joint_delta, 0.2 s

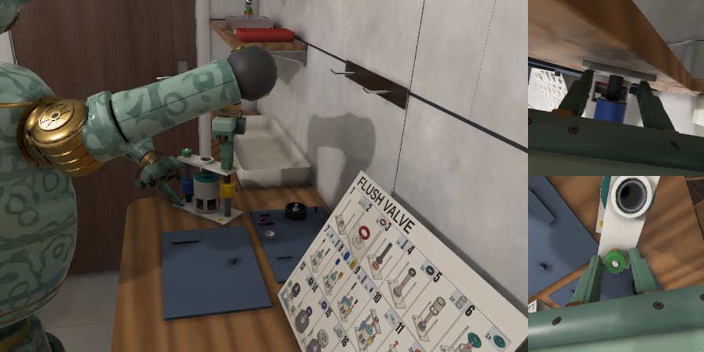R joints 130 50 -127 105 133 -89 143, 479 -284 162, 0 0 -100, 94 34 0, 33. L joints 67 10 -80 69 -80 49 -78, 494 -135 22, -9 -86 -51, 99 -10 0, 55. Torso joints 316. Base. Camera -426 -845 594, 82 41 -40, 46 -89 3

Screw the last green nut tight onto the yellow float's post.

R466514549498492465296500 L500495491489493500501500 B500500500
